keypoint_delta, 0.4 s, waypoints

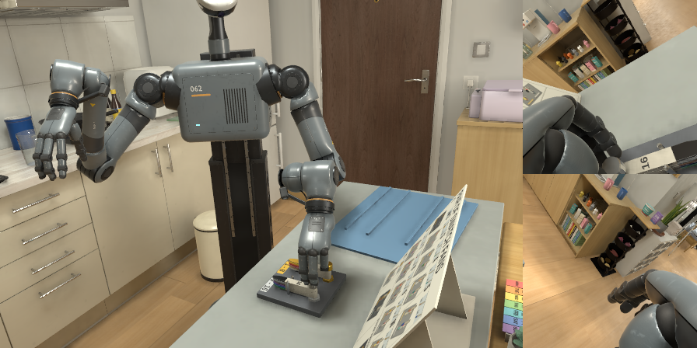R -470 272 899, 1 100 0, -9 0 -100, 96, tips 17 -13 122, 29 106 123, 6 107 125, -18 107 121. L 71 523 761, 1 100 -1, 24 1 97, 16, tips 17 -30 123, 25 -62 125, 6 -62 124, -13 -42 57. Base. Camera 596, -3 34 94, 100 7 0

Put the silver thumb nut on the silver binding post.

R500500500t500500500 L503504495495500484503500514t501488497i499507498m500504498r500501501 B500500500
